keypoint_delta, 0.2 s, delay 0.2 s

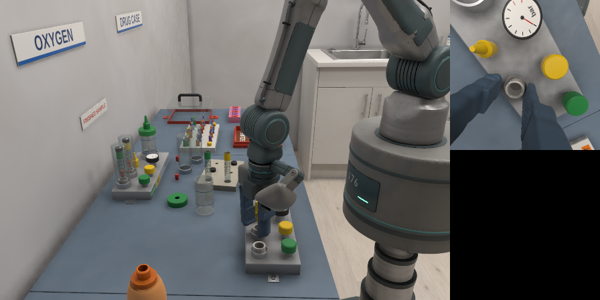R 75 492 687, 1 100 1, 62 0 -79, 36. Base. Camera 549, -1 40 92, 100 2 0

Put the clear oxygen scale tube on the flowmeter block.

R485443536501501498503501499 B500500500
